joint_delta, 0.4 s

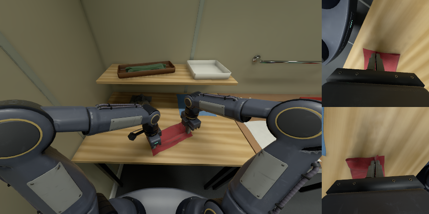R joints -6 24 11 100 -26 69 -86, 428 -159 20, -6 -2 -100, -90 -43 7, 2. L joints -32 21 5 112 -17 62 -18, 335 40 21, -6 -3 -100, 90 43 -7, 2. Torso joints 309. Base. Head 0 42. Camera 56 -1 549, 74 0 -67, 0 -100 0

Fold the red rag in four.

R507487500529493448503502 L483499493520465471533502 B500500500 E500500
